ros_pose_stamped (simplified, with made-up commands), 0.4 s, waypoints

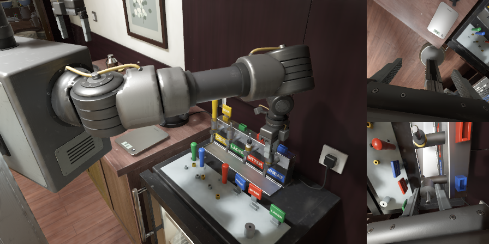R 548 -497 172, 1 0 -100, 95 -31 1, 32. L 383 186 560, 0 0 -100, 0 -100 0, 110. Base. Camera -228 -616 766, 72 45 -53, 50 -86 -4
right_pose: {position: {x: 0.5480, y: -0.4965, z: 0.1717}, orientation: {x: 0.810, y: 0.586, z: 0.003, w: 0.002}}
right_gripper: {position: 0.0322}
left_pose: {position: {x: 0.3833, y: 0.1859, z: 0.5597}, orientation: {x: 1.000, y: 0.000, z: 0.000, w: 0.000}}
left_gripper: {position: 0.1100}
base: {forward: 0.0000, left: 0.0000, turn_left: 0.000}

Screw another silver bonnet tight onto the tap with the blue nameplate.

right_pose: {position: {x: 0.5483, y: -0.4967, z: 0.1715}, orientation: {x: 0.969, y: 0.248, z: 0.000, w: -0.001}}
right_gripper: {position: 0.0281}
left_pose: {position: {x: 0.3834, y: 0.1857, z: 0.5598}, orientation: {x: 1.000, y: 0.000, z: 0.000, w: 0.000}}
